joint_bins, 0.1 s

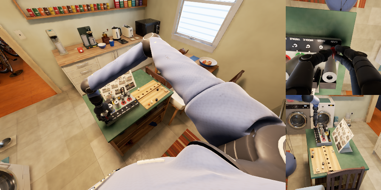R joints 91 3 -114 101 -65 -4 74, 619 172 961, 0 1 -100, -40 91 1, 5, tips 0 -14 176, 15 14 178, -15 13 178. Torso joints 899. Base. Head -17 49. Camera 149 -10 1715, 62 -20 -76, -29 -96 1

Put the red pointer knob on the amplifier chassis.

127 128 128 128 128 127 131 0 128 128 128 128 128 128 128 128 128 128 128 128 128 128 128
